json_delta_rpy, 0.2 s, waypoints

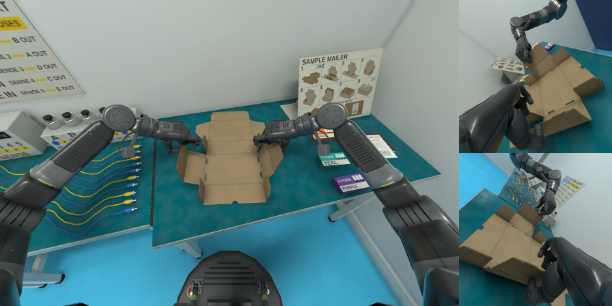R 491 -133 110, 12 19 -97, 15 97 20, 28, tips 17 17 107, 16 77 107, 6 43 74, -10 40 66, -22 39 60. L 487 151 111, 13 -18 -97, -19 96 -20, 28, tips 16 -18 106, 16 -77 107, 6 -44 74, -10 -40 66, -22 -39 60. Base. Head 0 47. Camera 117 0 569, 61 0 -79, 0 -100 0

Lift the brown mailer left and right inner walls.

{"right": {"position": {"x": -0.4, "y": -46.8, "z": -13.9}, "rotation": {"roll": 0.2, "pitch": 0.0, "yaw": -0.1}, "grip": 0.29, "thumb": {"thumb_x": 0.3, "thumb_y": 1.0, "thumb_z": -0.5}, "index": {"index_x": -0.1, "index_y": 0.0, "index_z": -0.1}, "middle": {"middle_x": 0.0, "middle_y": 0.1, "middle_z": 0.0}, "ring": {"ring_x": -0.1, "ring_y": -0.2, "ring_z": -0.9}, "little": {"little_x": 0.4, "little_y": -0.1, "little_z": -0.8}}, "left": {"position": {"x": -1.3, "y": 47.1, "z": -14.0}, "rotation": {"roll": -0.1, "pitch": -0.1, "yaw": 0.0}, "thumb": {"thumb_x": 1.0, "thumb_y": 1.0, "thumb_z": 0.0}, "index": {"index_x": -0.1, "index_y": 0.0, "index_z": -0.1}, "middle": {"middle_x": 0.0, "middle_y": 0.1, "middle_z": 0.8}, "ring": {"ring_x": 0.0, "ring_y": -0.5, "ring_z": -0.2}, "little": {"little_x": 0.7, "little_y": 0.0, "little_z": 0.5}}, "base": {"forward": 0.0, "left": -0.1, "turn_left": 0.0}}
